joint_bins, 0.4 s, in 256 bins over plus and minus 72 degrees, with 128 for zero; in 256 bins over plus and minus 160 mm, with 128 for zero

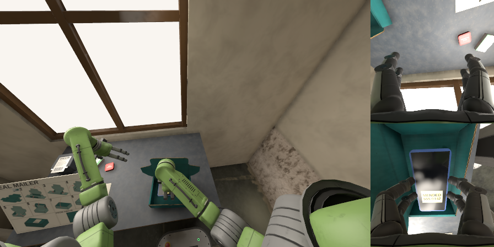R joints -40 -25 63 60 41 -120 -91, 363 40 96, 1 0 -100, -99 13 -1, 64, tips 18 -42 147, 18 39 146, -18 39 146, -18 -41 146. L joints 23 -3 60 61 65 -139 -71, 537 341 241, 21 -12 -97, 26 96 -6, 126, tips 18 74 147, 18 -74 147, -18 -74 147, -18 74 147. Torso joints 802. Base. Camera 113 -10 872, 70 -10 -71, -14 -99 0

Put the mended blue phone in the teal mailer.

129 138 109 121 116 151 115 100 128 128 128 128 128 128 128 128 128 128 128 128 128 128 128 128 128 128 128 255 128 128 128 128 128 128 128 128 128 128 128 128 128 128 128 128
